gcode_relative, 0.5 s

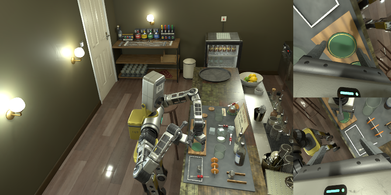R 276 -232 223, 18 47 -87, 93 -36 0, 110. L 374 -58 36, 0 0 -100, -70 71 0, 96. Base. Camera 361 -1300 1249, -22 82 -54, 98 20 -8

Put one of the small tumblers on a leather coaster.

T2 G91 G1 X2.6 Y1.4 Z19.0 A0.0 B0.0 C0.0 S101.5
